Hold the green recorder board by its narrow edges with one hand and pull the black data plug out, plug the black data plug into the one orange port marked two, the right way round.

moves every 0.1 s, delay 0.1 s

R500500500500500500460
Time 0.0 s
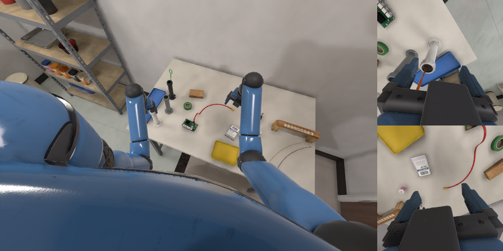C563 R567669363499599513422491562094e562637281 L443683363498599513405502469094e454652281

R497502500501502502460 L505499498500499499500
R492505500501506504460 L513498495501496497500
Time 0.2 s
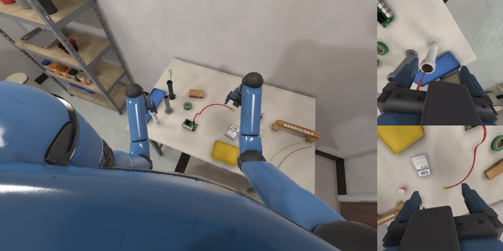C563 R566669363498599514423490563094e562638280 L444683362499599513405503469094e454652280

R488508500502510507500 L522498492501494496500
R485510501503513509500 L528498491500493495500
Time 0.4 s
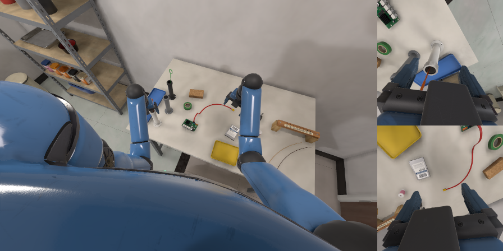C563 R565670363495599514427487567086e562638280 L447683361501599513406505465094e454652279

R483512500502514510460 L530499490500492494500
R482512500502514511466 L530500492500491494500
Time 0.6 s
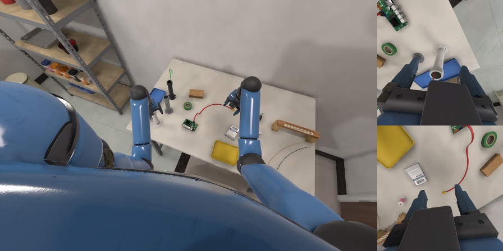C563 R561673364490598517436480574057e562639278 L454682359504599513409509460094e455652277

R482512501502514511500 L529502494499491495500
R482512501501514512500 L529503495498492495500
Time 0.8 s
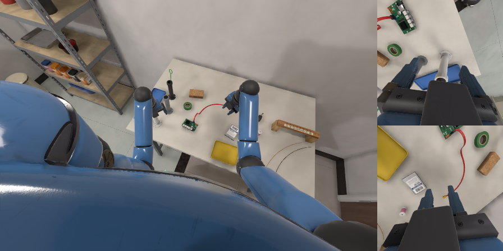C563 R557675364484597520446474580030e561640276 L460682358507599514412512454094e456653275

R482512501501514512500 L528504497497492495500
R483512501500514512500 L528505498497491495500
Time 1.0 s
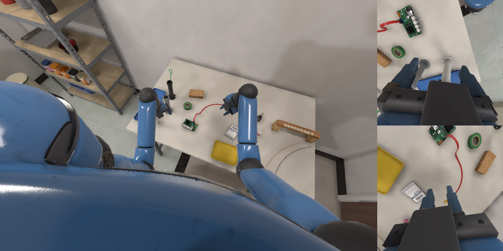C563 R553678364477595523458470585030e561642274 L467683357510599512416515448094e457653274

R482512501499513512500 L527505500496491495500
R482512501499513512500 L526507501496492495500
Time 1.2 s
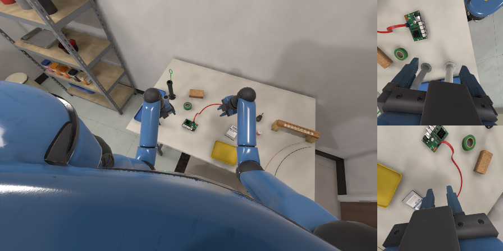C563 R549681364471593525470467589030e561643272 L473685356512599511420516442094e457653275

R483512501499513512500 L526508502495492496500
R483512501499513512500 L525509503495492496500
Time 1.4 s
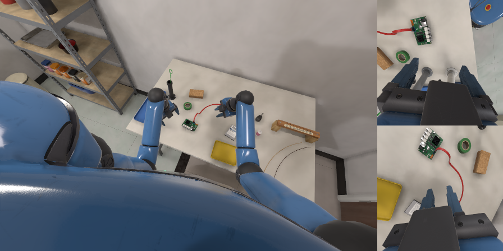C563 R545684365466590527482466592030e561644270 L479686357515599508425517437094e458652276

R482511501498513513500 L524510506494492497500
R482511500498512513500 L524512507493492497500
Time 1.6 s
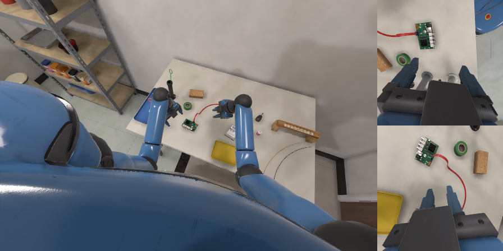C563 R540687365459586530498466594030e560645268 L485689358517598504430515430094e460652280

R483511500497512513500 L523512508493491497500
R483511501497512513500 L522513509493491498500
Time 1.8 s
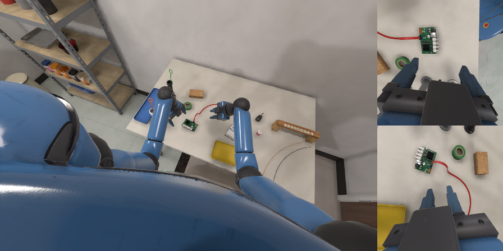C563 R537689365455583532507467594030e560645267 L489691359519598500434513426094e460651282

R483512500496511513500 L522514511492492499500
R483512500496511514500 L522516513492492499500
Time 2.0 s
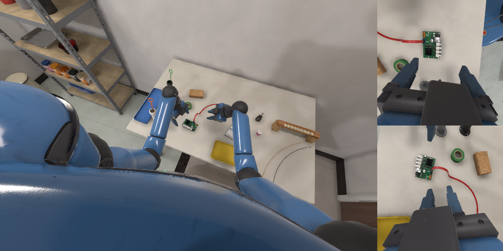C563 R534692365450579534519471594030e560646266 L494694362520598496439509421094e462650286

R483511501496511514500 L519515513493492499500
R483511501495510513500 L514512510493494499500
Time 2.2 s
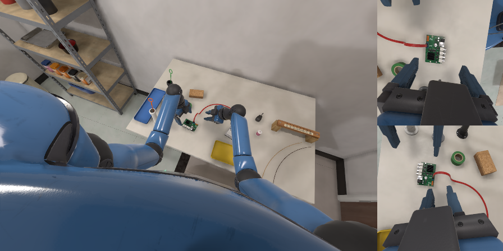C563 R529695365443574536532479592030e560646264 L500699365521597490446503416094e465647294

R483511500494510514500 L508507506496496499500
R482511500494510514500 L503502503499498500500
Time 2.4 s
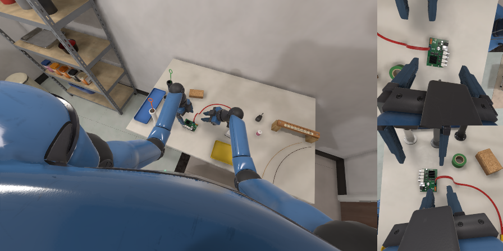C563 R526697366440571537538485591030e559646264 L502701367522597487448500415094e466646297

R484509500495509512500
R488507500496507510500 L500499499
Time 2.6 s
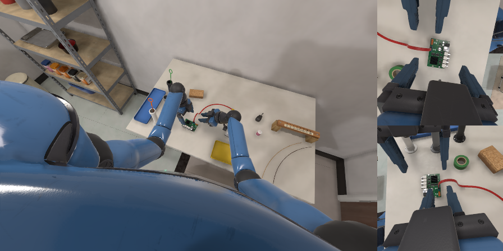C563 R521700366435565539548495588030e559646264 L502701367522597487449500414094e467646298

R493505499497504507500
R497501500
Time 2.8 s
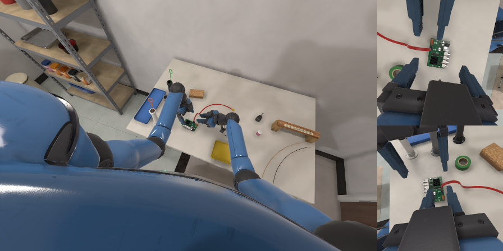C563 R520701366433562540551499586030e559646264 L502701367522597487449500414094e467646298

hold
hold
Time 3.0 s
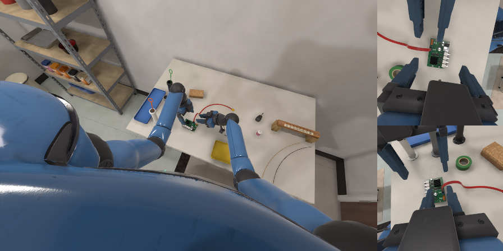C563 R519701366432562540551500586030e559646264 L502701367522597487449500414094e466646298

hold
R500503499 L500503500
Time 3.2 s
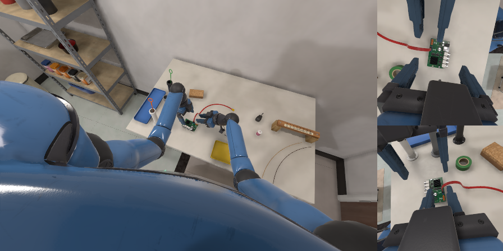C563 R519701366432562540551500586030e559646264 L502701367522597487449500414094e466646298

R500510499e500509500 L500510500e500509501
R500517500e500518499 L500517500e500518501
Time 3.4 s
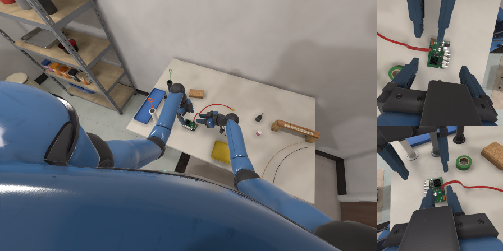C563 R519702366432562540551500586030e559646265 L502702367522597487449500414094e467646298

R500521500e500522499 L500520500e500522500
R500518501e500521499 L500518501e500520501
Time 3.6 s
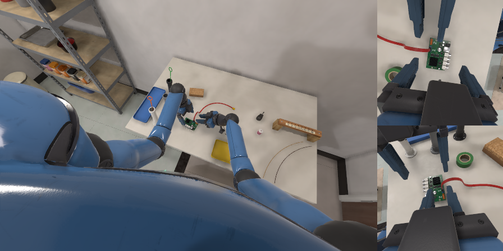C563 R519702366432562540551500586030e559645265 L502702367522597487449500414094e467645298

R500512500e500516499 L500512500e500515501
hold
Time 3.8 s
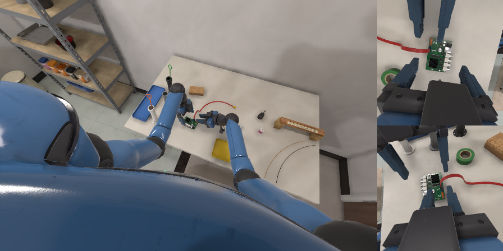C563 R519701366432562540551500586030e559646264 L502701367522597487449500414094e466646298

R500500499 L500500499
hold
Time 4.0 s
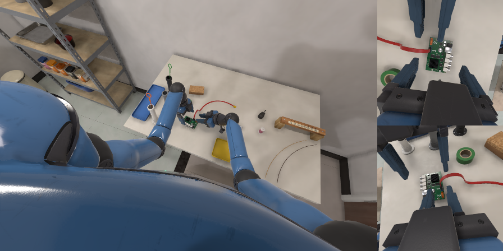C563 R519701366432562540551500586030e559647264 L502700367522597487449500414094e466646298

hold
hold
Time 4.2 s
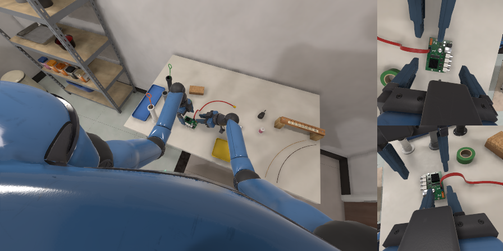C563 R519701366432562540551500586030e559646264 L502701367522597487449500414094e467646298

L501511500
L501521499
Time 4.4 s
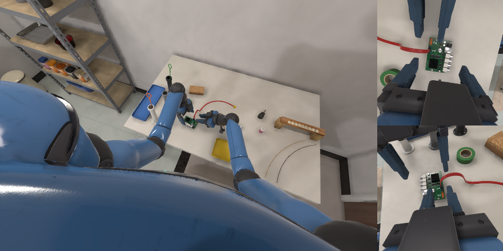C563 R519701366432562540551500586030e559646264 L502701367522597487449500414094e466646298

L501524499
L501523500
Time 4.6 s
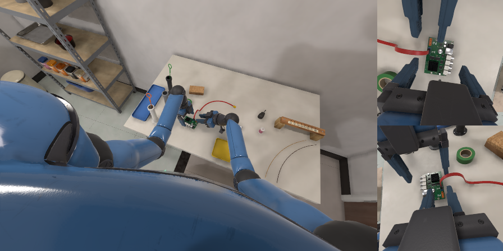C563 R519701366432562540551500586030e559646264 L503707367522597487449500414094e467646298

L500518500
L500512499
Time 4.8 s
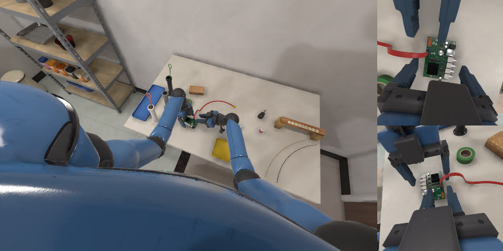C563 R519701366432562540551500586030e559646264 L503712367522597487449500414094e467646298

L500508500500500500500
L500505500
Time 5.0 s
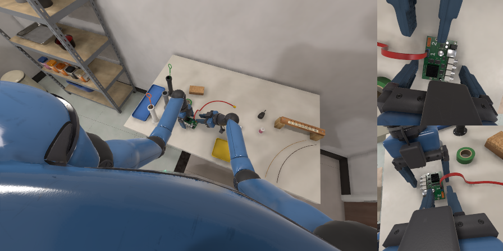C563 R519701366432562540551500586030e559646264 L503714367522597487449500414094e467645299

hold
hold
